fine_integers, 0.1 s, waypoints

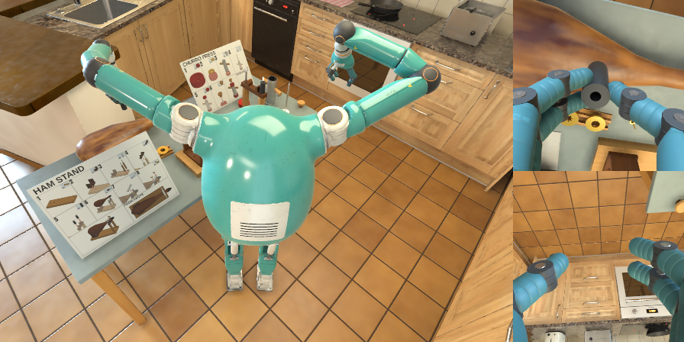R 353 -342 1179, 30 -28 -91, 72 70 2, 52, tips 0 -35 145, 12 34 146, -12 34 146. L 438 617 996, 0 -1 -100, 79 -61 0, 12, tips 0 15 145, 12 -13 146, -12 -16 146. Base. Camera -688 54 1788, 66 -5 -75, -2 -100 5
35275,-34166,117901,10684,25193,-1995,5154,0,-3498,14533,1151,3366,14634,-1152,3366,14634,43791,61672,99635,28095,13888,-117,1215,0,1518,14493,1152,-1259,14618,-1151,-1555,14612,0,0,0

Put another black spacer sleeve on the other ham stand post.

35378,-34208,117846,10597,25239,-2119,5111,0,-3526,14538,1151,3355,14642,-1151,3356,14642,45546,52824,102733,29708,10001,-107,0,0,81,13858,1152,-99,14146,-1152,-290,14138,55,-66,-6
